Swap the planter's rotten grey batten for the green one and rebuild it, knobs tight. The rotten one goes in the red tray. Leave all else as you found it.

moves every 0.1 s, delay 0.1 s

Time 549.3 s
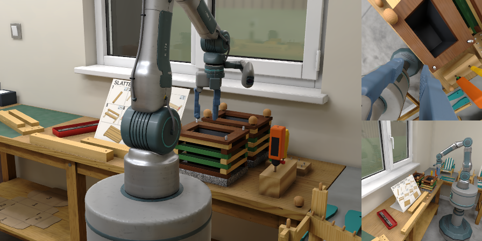C515 R530603623499600501600501494045e484487559

R542501458499511499500
R543506460499511499500
R546512465499511499500
R549517470499511499500
R550519473499511499500
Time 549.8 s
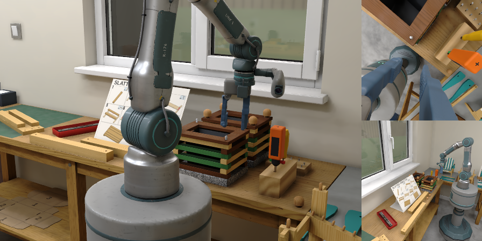C515 R551607606499600501597502477045e490487559

R550520475499512499500
R550520475499511498500
R550521475499511498500
R550521474499511499500
R550521475499511499500
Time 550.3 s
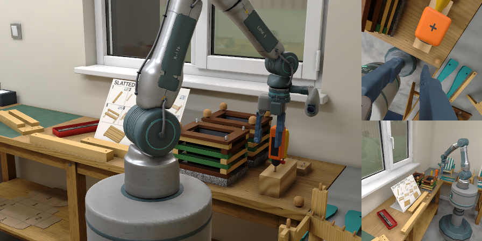C515 R576618593499600501591501458045e510492563

R544527478499510499500
R533539483500508499500
R523550488500505499500
R517555491499504498500
R513551493499503498500
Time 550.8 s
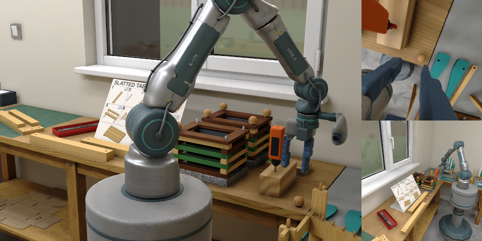C515 R592638584499600500585501447045e532504565

R508542495
R504528498
R500513499
hold
hold
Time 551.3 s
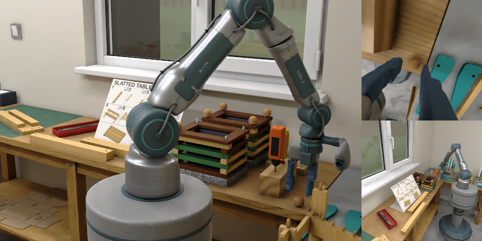C515 R595651583500600500584500446045e540510567

hold
hold
hold
R499500500
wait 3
R498511500
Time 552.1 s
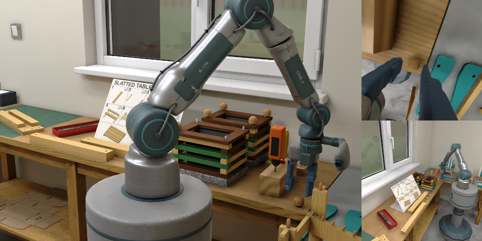C515 R595651583500600500584500446045e540510567

R497522501
R496525502
R496518502
R496509501
hold
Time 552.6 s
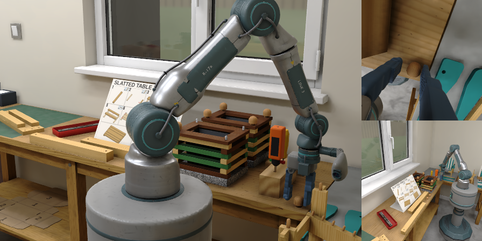C515 R594661584500600500584500446045e546516570

R499499499
hold
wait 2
R499498500500501500473
hold
hold
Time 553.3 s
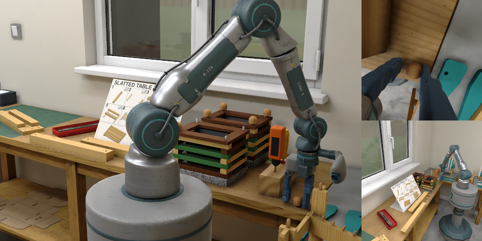C515 R593661584500600500583500445033e546516570

hold
R499493499
R499483499
R499469499501499500500
R498457500500497500500
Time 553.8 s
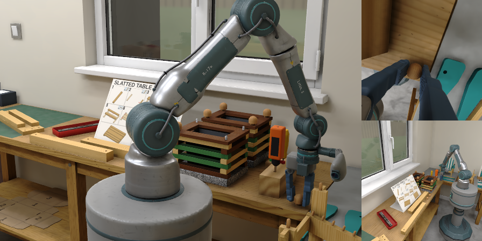C515 R593657584500600500583500445030e542512568

R498448501500495500500
R497444503500493500500
R496443504500489501500
R495442505500484501500
R494444508500477501500
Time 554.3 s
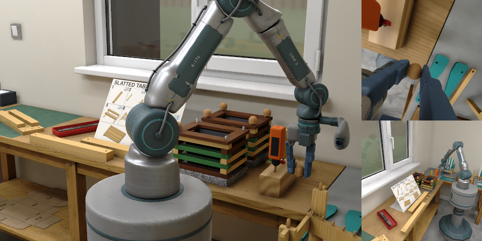C515 R592631586500600500590500457030e525499564

R491447512500467500500
R488452515500459500500
R487455517500456500500
R487459517501455501500
R487462516501454501500
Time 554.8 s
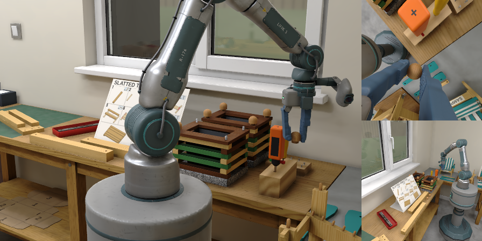C515 R587606593500600499598500520030e510493563

R487468516501454501500
R487476517501455500500
R487486517501455500500
R487493516501454500500
R486497516500454501500
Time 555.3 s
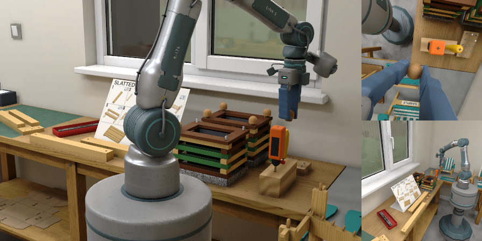C515 R581594602500600500553500585030e504491563

R486499516500454501500
R486499516501455500500
R487499516501455500500
R486499516501454501500
R487499517500454501500
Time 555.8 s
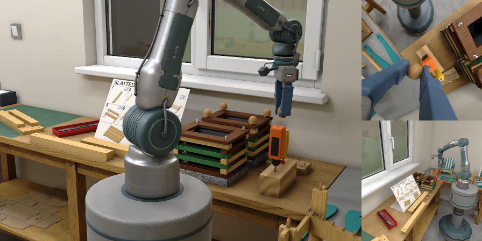C515 R575593610501600499475501597030e502490565

R487499517501454501500
R487499516501455500500
R486499516501455500500
R486498516500455500500
R486498517500454501500
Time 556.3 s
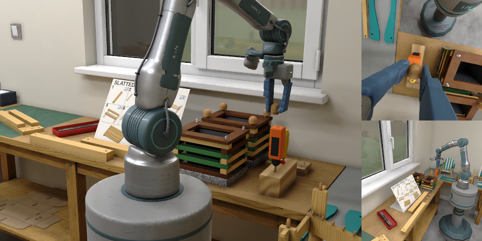C515 R568594620501600500409501541030e500490567

R487499516500454501500
R487500516500454501500
R486502516501454500500
R486505516501455500500
R486508516500455500500
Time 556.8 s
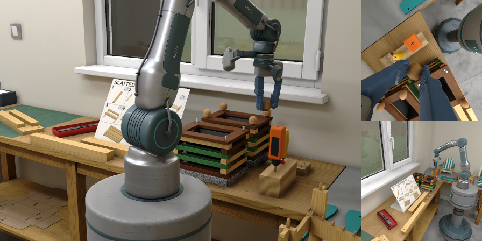C515 R562595629500600500407501462030e499491570

R487511516500454501500
R487512517500454501500
R487512516500455500500
R486512516501455500500
R486513516501454500500
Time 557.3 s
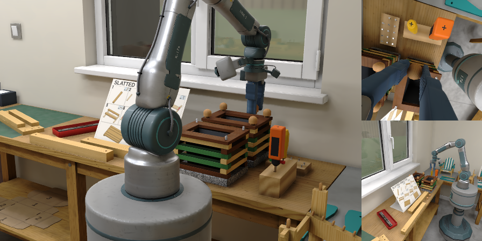C515 R557601637500600500456500410030e501492575

R487513516501454500500
R487513517500454500500
R487512517500455500500
R488514514500461500500
R491517509501472500500
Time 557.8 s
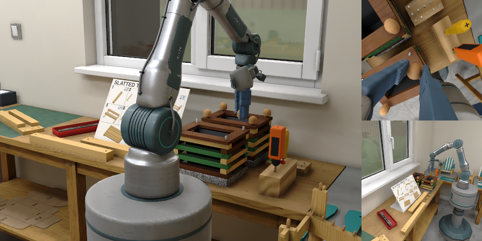C515 R550609647500600499540500408030e502495582

R494515504501484500500
R497507501501493500500
hold
R499498499
hold
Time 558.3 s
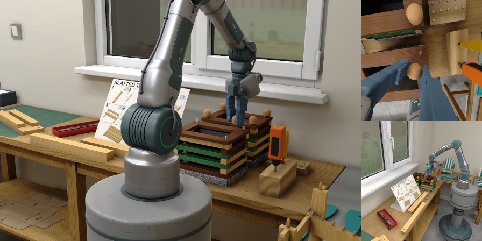C515 R549613648500600500553501415030e503496584

R504499502
R512500506
R517501509
R516503509
R510502506500500499500
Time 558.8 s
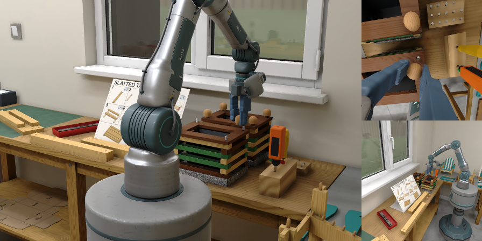C515 R555614651499600500553501415030e507498588

R505502503
R501502501
R500504500
R499504499
R499505499
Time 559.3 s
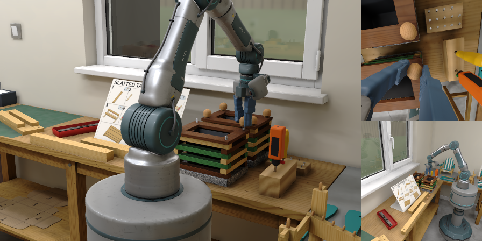C515 R557616652500600500553500415030e508500589

R499503499
hold
hold
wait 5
R498500499
R498502499500501500500
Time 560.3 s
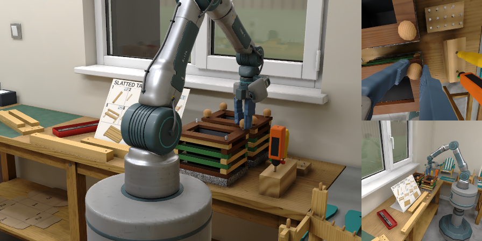C515 R557618652500600500553500415030e508500590

R498503498500508500500
R497502498500518500500
R495501497500535500500
R493501497500549500500
R492501498499557500500
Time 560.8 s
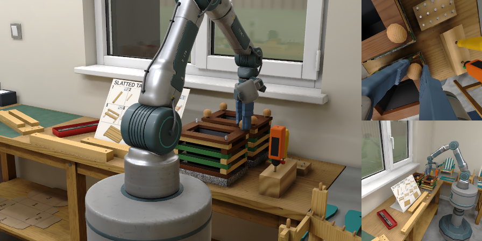C515 R555618652501600500501500400029e508500589

R492501500499559500500
R492501501500559500500
R493501503500559501500
R494501504500559501500
R496501505500559500500
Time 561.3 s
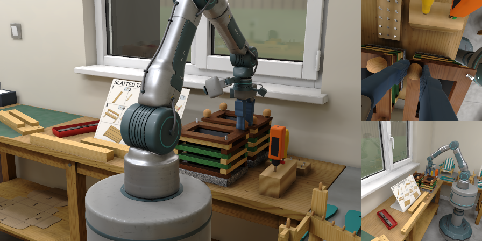C515 R551618653500600499421500439029e506499590

R497501506501559500500
R499501507501559500500
R501501507501559500500
R502501506501559500500
R504501506500559499500
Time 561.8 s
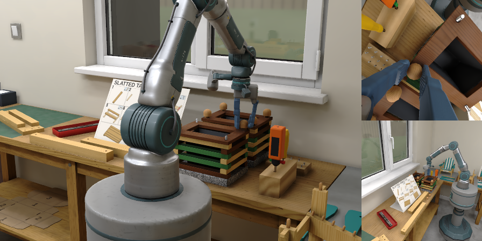C515 R551618657500600500407500537029e507501592

R505501505500559499500
R507501504500559499500
R508501502501558499500
R508501501500558498500
R509501499500559498500
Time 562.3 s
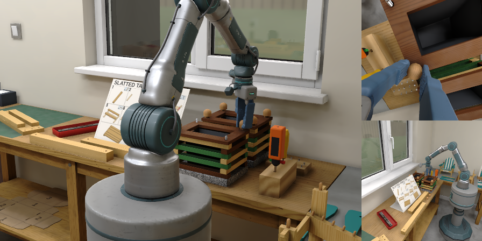C515 R553619659499600500483500599029e509502594

R509500497500559499500
R508500496500559499500
R507500494499559499500
R506500493499559499500
R505500491499558499500
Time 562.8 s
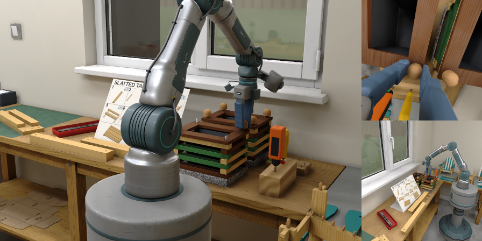C515 R557619658499600501582500557029e510502593

R504500491499558499500
R502500490498559499500
R501500490498555500500
R500500493499536500500
hold
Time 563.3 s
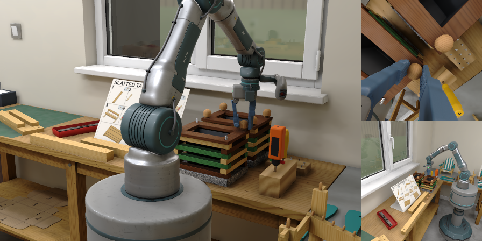C515 R558619655500600501598500478029e510502592

hold
hold
R500500497499500500514
hold
hold
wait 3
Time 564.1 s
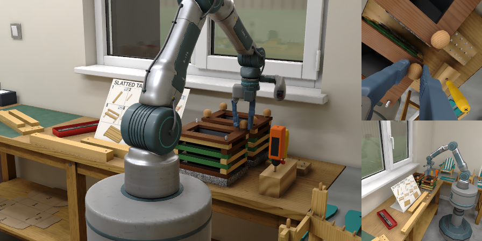C515 R558619655499600500597501478029e510502592

hold
R499499499500500499500
hold
hold
R500498502500487500500
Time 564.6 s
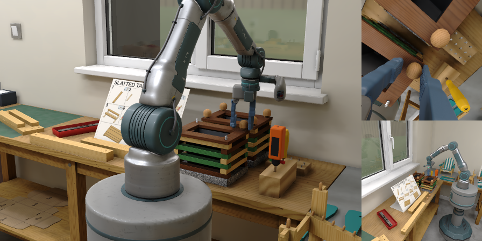C515 R558619655500600500597500478043e510502592

R502497506500463500500
R501496509500444500500
R498497510500437500500
R494498508501437500500
R492499507501437501500
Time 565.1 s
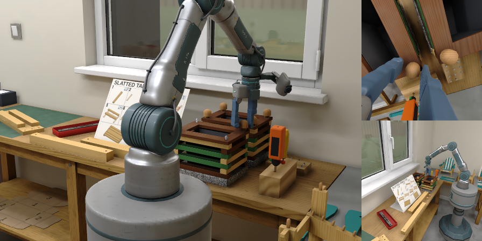C515 R559618658500600499585500552043e510503594

R491498505501437501500
R489499504500436500500
R488499501501436500500
R488498498501437500500
R490498495501437501500
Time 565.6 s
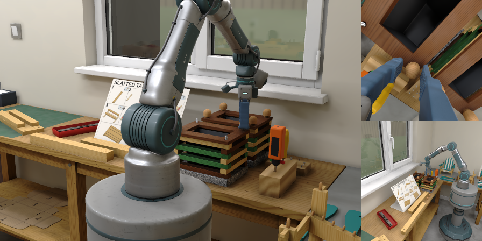C515 R554618661500600500490500599043e508502594

R490499494500437501500
R491499493500437501500
R492499491500437500500
R495498489500437501500
R497498489500437501500
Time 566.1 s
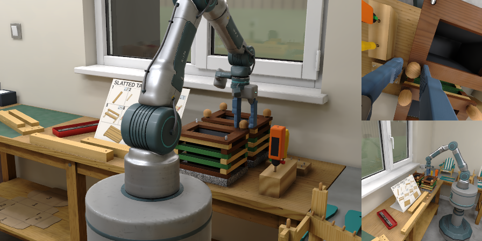C515 R550618657501600500406501535043e506500592

R500498489500437501500
R502499489500437500500
R504499490500437500500
R506499491500437500500
R508499493500436500500
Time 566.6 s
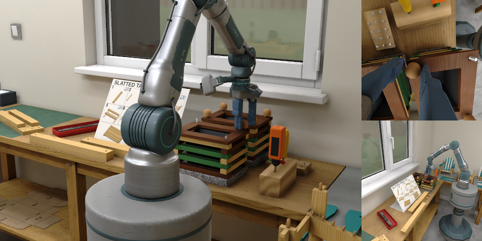C515 R551618652500600500427501431043e506499589

R509499495500436500500
R509499498499437500500
R509499501499437500500
R507499504500445500500
R503499504500460500500
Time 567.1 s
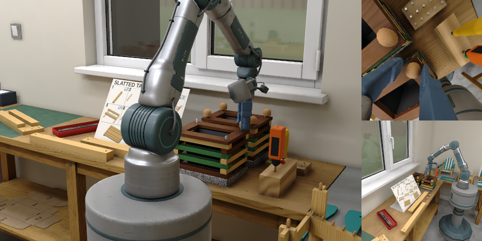C515 R556618652499600500538500407043e509500590

R500498503500476499476
hold
hold
hold
hold
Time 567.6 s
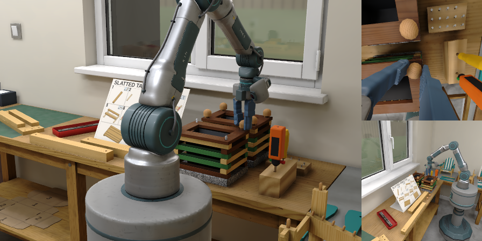C515 R557618652500600499557499418030e509500590

hold
R497498499501513500500
R495498498501535500500
R492498498501553500500
R491498499501560500500
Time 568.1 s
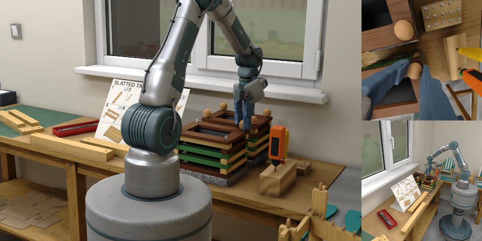C515 R555618652500600500518499402029e508500590

R491498501500560500500
R492498502500560500500
R493498504501560500500
R494498505501561500500
R495498506501560500500
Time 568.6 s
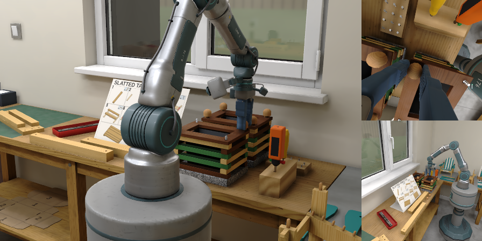C515 R551618653500600499423499437029e506500590

R496498507501560500500
R498498507501560499500
R500498508500561499500
R502498507500560499500
R503498507500560499500
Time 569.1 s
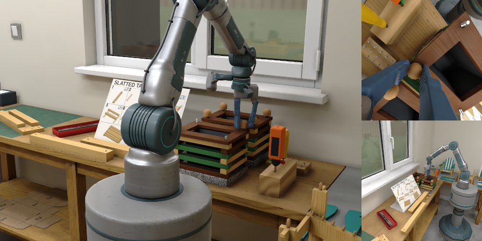C515 R551619657499600499407499537029e507501592

R505498506501560498500
R506498504500560498500
R507498503500560498500
R507498501499560499500
R507498500499560499500
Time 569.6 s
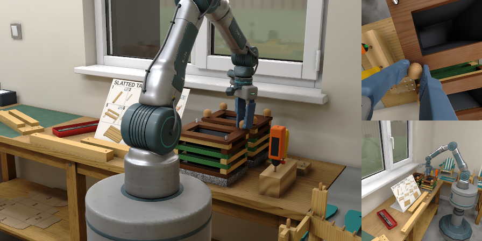C515 R553619659499600500477499597029e509502594

R507498498499560499500
R507498496499560499500
R506498495498560499500
R505498494498560499500
R503498493498560500500
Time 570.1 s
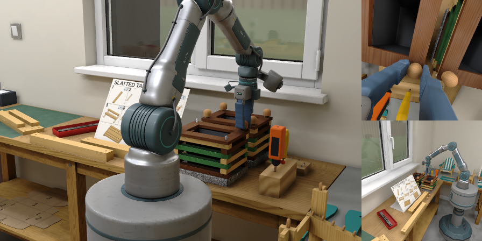C515 R557619658500600501580500559029e510502593

R502498492499561500500
R500498492499561500500
R499498493499548500500
R499498496499525500500
hold
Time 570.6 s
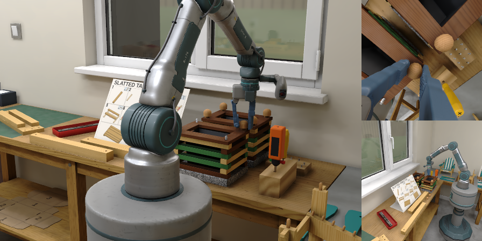C515 R558619655500600501598500479029e510502592

hold
hold
R499498500500500500514
hold
hold
R498498499
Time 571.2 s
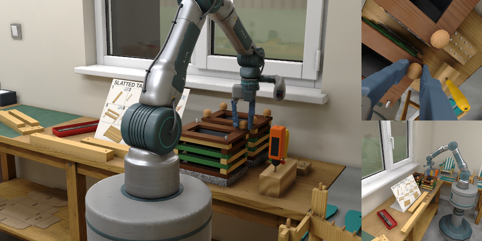C515 R558619655500600500597500477043e510502592

R499498501500486500500
R501499504500462500500
R502499508500444500500
R499499509500437501500
R494499508501437501500
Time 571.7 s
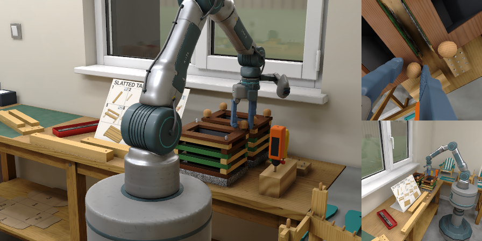C515 R559618657500600500595500532043e511503594

R491499507501437500500
R490498505501437500500
R490498503501436500500
R489498501501436501500
R488499499501437500500
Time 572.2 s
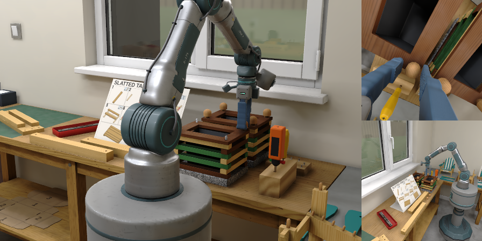C515 R555618661500600500501500600043e509503595

R489499496500437500500
R490499494500437500500
R492498492500437501500
R492498490500437501500
R495498489500437501500
